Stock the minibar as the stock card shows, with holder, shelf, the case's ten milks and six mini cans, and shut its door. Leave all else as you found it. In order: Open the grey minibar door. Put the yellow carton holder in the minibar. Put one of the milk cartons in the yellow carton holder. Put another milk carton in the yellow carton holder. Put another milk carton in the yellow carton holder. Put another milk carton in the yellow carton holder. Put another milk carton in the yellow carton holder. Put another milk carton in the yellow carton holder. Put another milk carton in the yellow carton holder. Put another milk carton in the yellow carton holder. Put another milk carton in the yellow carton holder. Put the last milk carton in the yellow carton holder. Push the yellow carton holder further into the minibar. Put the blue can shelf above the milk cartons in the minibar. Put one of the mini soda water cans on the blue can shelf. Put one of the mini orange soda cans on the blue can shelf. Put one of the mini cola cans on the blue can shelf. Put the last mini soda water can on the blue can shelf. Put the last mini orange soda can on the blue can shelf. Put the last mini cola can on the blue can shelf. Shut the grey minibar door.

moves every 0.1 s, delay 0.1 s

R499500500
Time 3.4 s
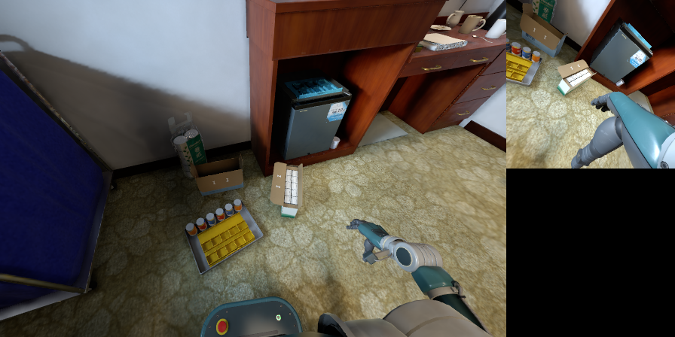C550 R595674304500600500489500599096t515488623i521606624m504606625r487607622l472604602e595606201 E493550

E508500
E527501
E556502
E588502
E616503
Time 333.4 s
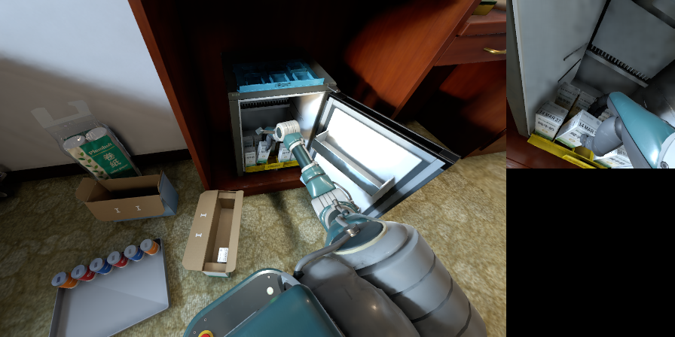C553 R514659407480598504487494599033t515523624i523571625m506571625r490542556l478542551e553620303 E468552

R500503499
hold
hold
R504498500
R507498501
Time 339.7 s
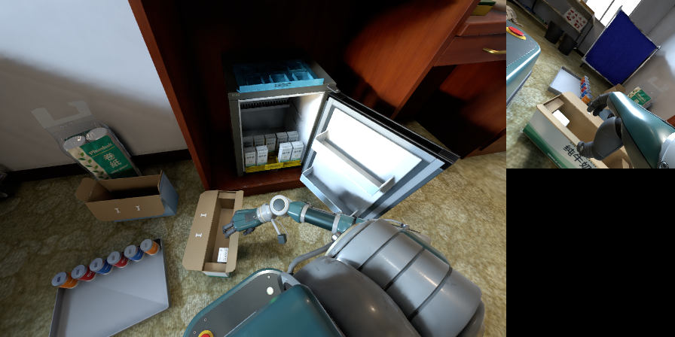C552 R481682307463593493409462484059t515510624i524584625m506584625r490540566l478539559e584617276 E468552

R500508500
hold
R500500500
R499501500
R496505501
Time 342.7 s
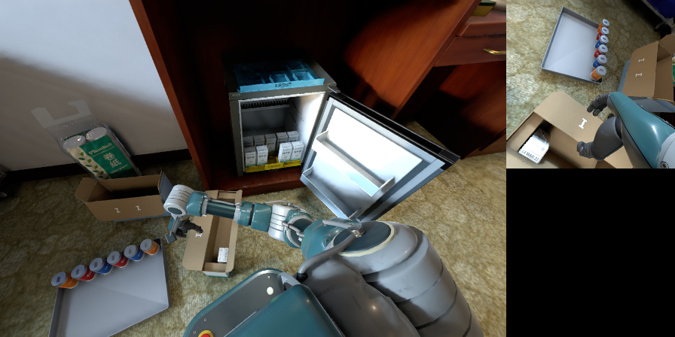C553 R436677308544590496410544503059t515510624i524584625m506584625r490540566l478539559e521627297 E468552

R479523500501503487500
R491532500501501495500
R499538499
R503541499e495501494
R503534500e496498499
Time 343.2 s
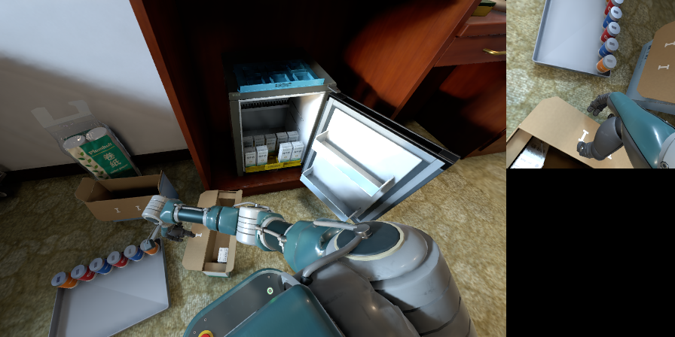C553 R429693308559581494420559507059t515510624i524584625m506584625r490540566l478539559e499623294 E468552

R502517500e498499502
hold
hold
R502505499500500500500
R504510499e501499502
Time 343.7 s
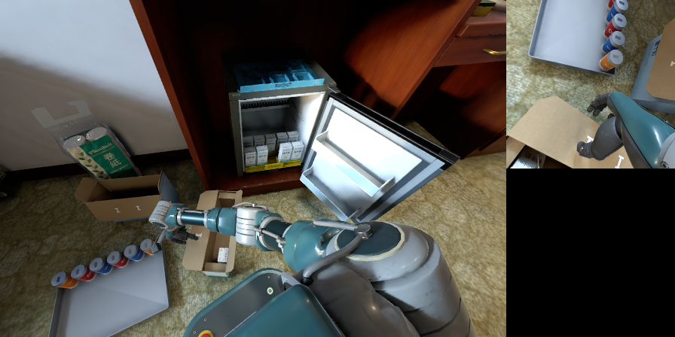C553 R430699308558581495419559507059t515510624i524584625m506584625r490540566l478539559e498622294 E468552

R509507499e507499507
R512499500
R510495499
R506493499
R502491500
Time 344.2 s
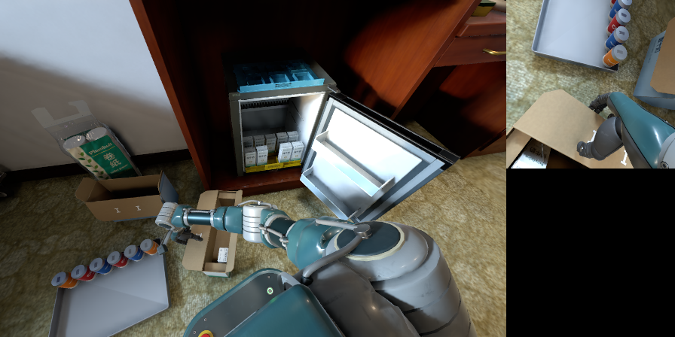C553 R434701308558581495419558507059t515510624i524584625m506584625r490540566l478539559e502623296 E468552

R499490500
R498490500
R499490500
R499490500
R499489499
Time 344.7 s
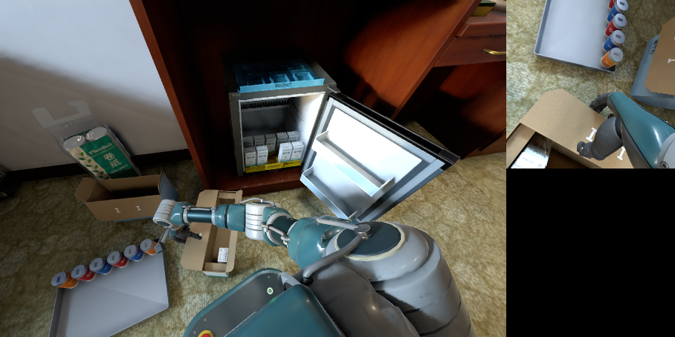C553 R434696308558581495419558507059t515510624i524584625m506584625r490540566l478539559e504622298 E468552

R500489499
R501490500
R501494500
hold
hold
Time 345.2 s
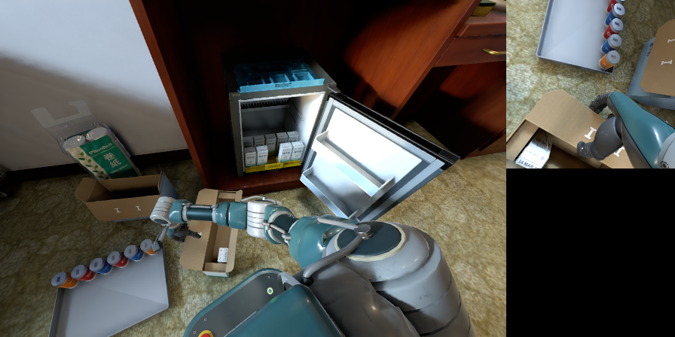C553 R434691308558581495419559507059t515510624i524584625m506584625r490540566l478539559e505622299 E468552

R500497500
R501494500
R502492500
R500493499
R492494500
R484493501
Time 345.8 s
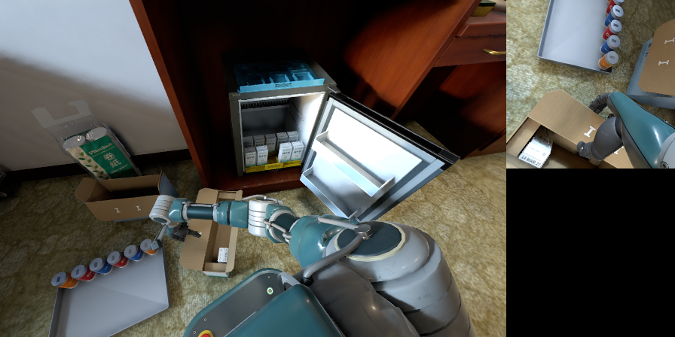C553 R435689308558581495419559507059t515510624i524584625m506584625r490540566l478539559e506622300 E468552

R487485501
R495477500
R509475500500500501500
R523479501500500503500
R542493502501500506500
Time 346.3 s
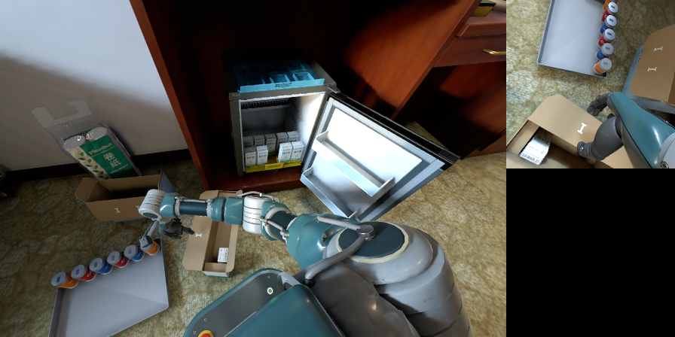C553 R431680308558582495419558507059t515510624i524584625m506584625r490540566l478539559e504620301 E468552

R556506502501500508500
R563513502500500509500e578506502
R563514502500500509500
R561514502500500509500
R556515502500500509500
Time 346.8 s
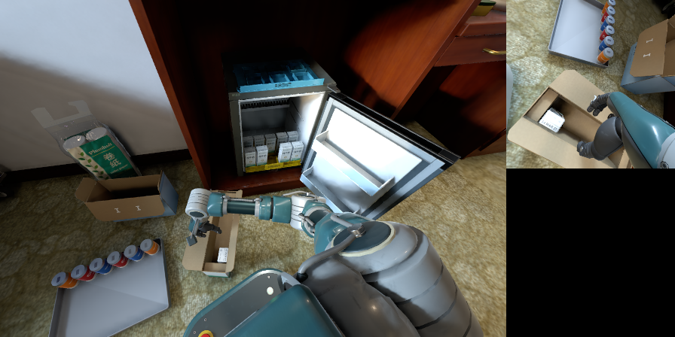C553 R459682309544589496411545508059t515510624i524584625m506584625r490540566l478539559e541623303 E468552

R539520502500500506500
R522526501
R509530500
R503529500t500503500i500497500m500497500
R498518500t501505500m500498500
